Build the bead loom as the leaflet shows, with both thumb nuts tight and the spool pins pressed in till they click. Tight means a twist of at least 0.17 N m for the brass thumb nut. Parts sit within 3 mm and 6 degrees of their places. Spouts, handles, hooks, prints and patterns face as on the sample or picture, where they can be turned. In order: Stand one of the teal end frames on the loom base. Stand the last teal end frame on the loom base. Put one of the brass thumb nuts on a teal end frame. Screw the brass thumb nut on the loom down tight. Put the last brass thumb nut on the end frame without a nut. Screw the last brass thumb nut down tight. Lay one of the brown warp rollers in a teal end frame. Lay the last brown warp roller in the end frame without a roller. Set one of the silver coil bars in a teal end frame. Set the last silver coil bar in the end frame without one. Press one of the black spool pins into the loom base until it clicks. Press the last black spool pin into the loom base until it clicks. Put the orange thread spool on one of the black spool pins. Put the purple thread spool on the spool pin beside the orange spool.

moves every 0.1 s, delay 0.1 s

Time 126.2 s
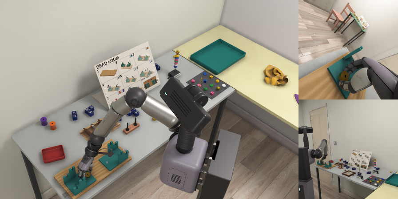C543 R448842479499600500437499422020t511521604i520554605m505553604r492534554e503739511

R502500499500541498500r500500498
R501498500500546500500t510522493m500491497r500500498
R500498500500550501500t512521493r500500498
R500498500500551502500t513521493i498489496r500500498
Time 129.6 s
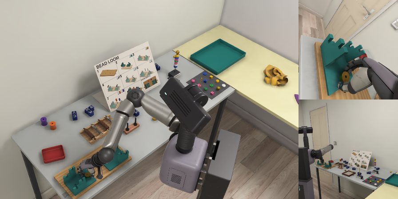C543 R448842479500600500401500516034t512516605i520563606m506563605r492534556e504760532

R503500498500438500500
R500499497499448501500e495455469
R498499497499459502500i500499500e484444435
R496498500499469503500e482452425
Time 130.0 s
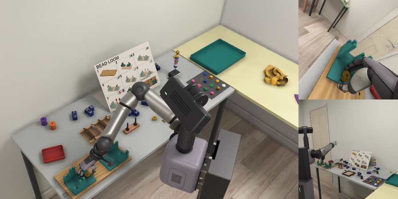C543 R450842479502600500414502449034t512516605i519563606m506563605r492534556e508751534

R498497501500473501500e485469433
R500497501501475500500i501500500
R502498501501480499500
R502499500500487499500
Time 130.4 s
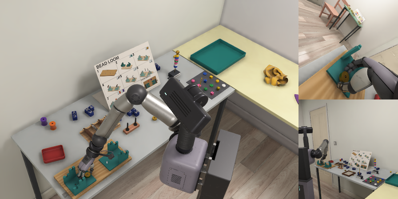C543 R448842479499600500435499424034t512516605i520562606m506563605r492534556e504739513

hold
hold
Ri499501500
hold
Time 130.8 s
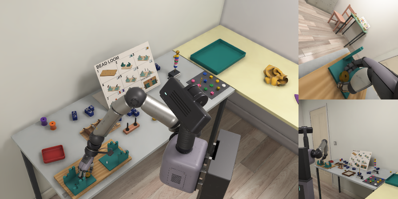C543 R449842479500600500444500417034t512516605i520562606m506563605r492534556e503739509

Rt500506500i500494500m500495500
R500500499500501500500i500494500
R500500499500502500500t500506500i500494500
R500500499500503500500t500506500i500494500m500495501
R501499499500504500500t500500499i500494500m500495501
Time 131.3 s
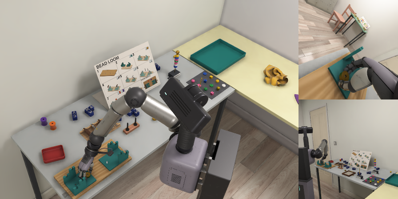C543 R449842479500600500444500417024t512520605i520557606m506558605r492534556e503739509

R500499499500506500500i500499499m500495500
R500500499500511500500t501504499i500497499m500499499
R500500500500519501500t502516497i499493498m499495498r500500499
R502500498500527500500t503526493i498489497m499492496r500500497e514521560
